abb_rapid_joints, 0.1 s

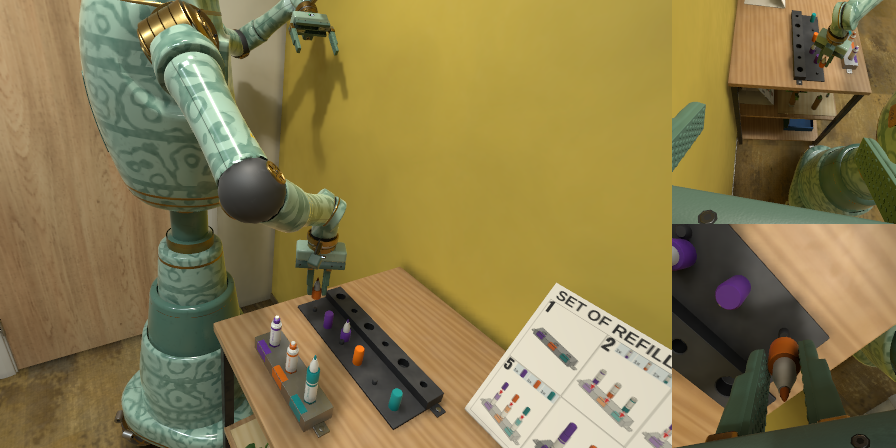R joints 35 57 -77 108 71 -79 -2, 310 -287 78, 1 0 -100, -99 16 -1, 23. L joints 54 71 -20 119 -87 98 -61, 362 243 564, 16 -75 -64, -98 -18 -3, 110. Torso joints 495. Base. Camera 121 -985 636, 26 85 -46, 97 -23 12
T_ROB_R: MoveAbsJ [35.4,56.8,-77.1,107.5,70.8,-78.8,-2.5], vmax, fine, tool0;
T_ROB_R: g_MoveTo 22.6;
T_ROB_L: MoveAbsJ [54.0,71.4,-20.0,118.6,-86.8,98.3,-61.4], vmax, fine, tool0;
T_ROB_L: g_MoveTo 110.0;
Set_torso [494.7];
Set_base [0.0,0.0,0.0];

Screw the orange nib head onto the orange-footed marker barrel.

T_ROB_R: MoveAbsJ [38.8,63.5,-77.7,115.4,74.6,-81.2,-21.8], vmax, fine, tool0;
T_ROB_R: g_MoveTo 19.8;
